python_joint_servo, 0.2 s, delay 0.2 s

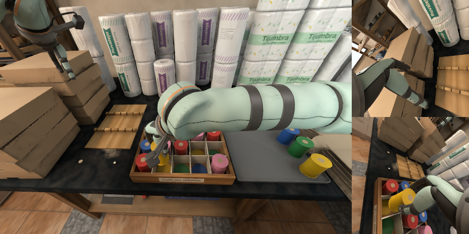R joints 111 30 -71 109 95 -78 77, 399 140 144, 0 0 -100, 56 83 0, 41, tips 13 14 104, 18 66 105, 3 68 105. L joints 151 93 -118 96 -140 121 -141, 503 453 302, 0 0 -100, -50 -86 0, 81, tips 12 10 103, 18 -89 104, 3 -90 105. Torso joints 175. Base. Head 14 29. Camera 195 24 449, 73 21 -65, 24 -97 -5
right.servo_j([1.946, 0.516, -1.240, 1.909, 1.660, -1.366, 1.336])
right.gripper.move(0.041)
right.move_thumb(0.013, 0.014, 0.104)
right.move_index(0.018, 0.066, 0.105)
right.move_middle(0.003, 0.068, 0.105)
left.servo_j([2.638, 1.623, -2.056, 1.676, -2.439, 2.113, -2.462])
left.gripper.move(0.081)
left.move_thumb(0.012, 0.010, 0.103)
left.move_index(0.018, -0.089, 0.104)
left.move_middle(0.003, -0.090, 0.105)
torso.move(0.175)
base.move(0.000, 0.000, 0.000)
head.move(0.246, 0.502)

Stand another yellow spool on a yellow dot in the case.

right.servo_j([1.852, 0.483, -1.304, 1.935, 1.506, -1.329, 1.371])
right.gripper.move(0.026)
right.move_thumb(0.014, 0.031, 0.101)
right.move_index(0.018, 0.055, 0.103)
right.move_middle(0.004, 0.062, 0.104)
left.move_thumb(0.012, 0.010, 0.104)
left.move_index(0.018, -0.089, 0.105)
